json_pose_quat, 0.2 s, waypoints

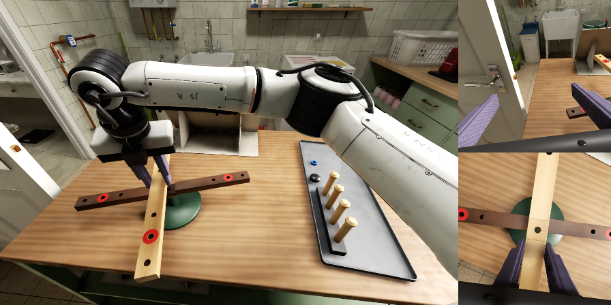R 489 50 169, 20 -4 -98, -10 -99 2, 33. L 450 397 331, 89 -16 -42, -17 -98 0, 128. Base. Camera 152 -25 500, 74 -23 -63, -30 -95 0
{"right": {"position": [0.489, 0.050, 0.169], "rotation": [0.014, 0.994, -0.049, 0.101], "gripper": 0.033}, "left": {"position": [0.450, 0.397, 0.331], "rotation": [0.048, 0.840, -0.073, 0.535], "gripper": 0.128}, "base": [0.000, 0.000, 0.000]}

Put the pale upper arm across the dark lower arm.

{"right": {"position": [0.502, 0.071, 0.155], "rotation": [0.006, 0.993, -0.043, 0.108], "gripper": 0.000}, "left": {"rotation": [0.048, 0.839, -0.074, 0.536]}}
